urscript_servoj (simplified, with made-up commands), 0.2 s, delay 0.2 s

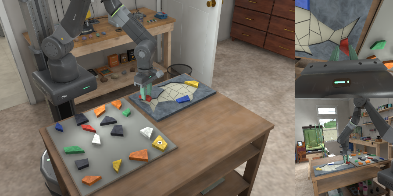R joints -32 45 91 0 44 -159, 506 202 47, 0 0 -100, 20 -98 0, 30. Torso joints 483. Base. Camera 1300 -426 719, -65 52 -56, 64 77 -3
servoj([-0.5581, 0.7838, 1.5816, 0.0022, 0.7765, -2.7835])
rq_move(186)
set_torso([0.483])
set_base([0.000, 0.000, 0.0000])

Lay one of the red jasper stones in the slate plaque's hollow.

servoj([-0.5590, 0.8028, 1.5845, 0.0021, 0.7561, -2.7913])
rq_move(255)
